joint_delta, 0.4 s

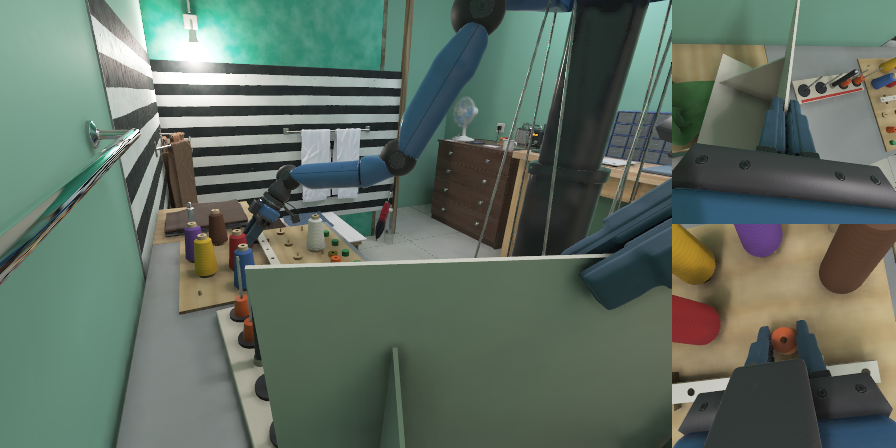R joints 61 18 65 27 -54 -47, 426 -675 40, 56 -25 -79, -41 -91 1, 30. L joints 5 39 85 40 -95 147, 711 133 353, 41 -60 -69, -70 -69 18, 7. Torso joints 760. Base. Camera 937 132 443, -70 -62 -36, -67 74 2

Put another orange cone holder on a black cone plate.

R483427707459384583470 L500500500500499500493 B500500500
